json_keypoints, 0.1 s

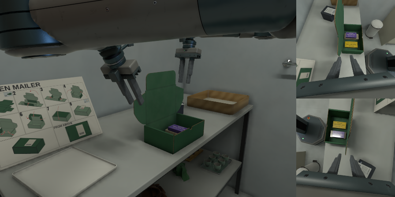R 749 -203 1000, -5 19 -98, 99 12 -3, 36. L 657 174 971, 9 -50 -86, -95 -32 8, 36. Base. Camera 55 605 1161, 75 -61 -24, -63 -78 1
{"right": {"points": [754.6, -225.4, 1117.6, 720.9, -206.3, 1000.7, 776.5, -199.6, 999.1]}, "left": {"points": [645.6, 234.9, 1074.2, 630.3, 165.5, 973.5, 683.3, 183.1, 968.9]}, "base": [0.0, 0.0, 0.000]}

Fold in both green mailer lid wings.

{"right": {"points": [755.0, -225.7, 1117.3, 721.1, -206.5, 1000.4, 776.7, -199.8, 998.8]}, "left": {"points": [685.7, 247.0, 1075.8, 664.8, 175.8, 977.3, 720.2, 184.1, 975.5]}, "base": [0.0, -0.1, 0.000]}
